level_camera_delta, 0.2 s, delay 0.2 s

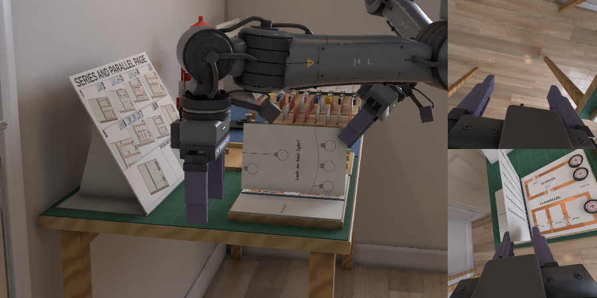R 246 327 1348, -66 74 -14, 22 36 91, 35. L -24 319 935, 0 100 0, 20 0 98, 94. Base. Camera 466, 0 25 97, 100 0 0

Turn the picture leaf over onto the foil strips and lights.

R508536550477528495499 L499500500 B500500500
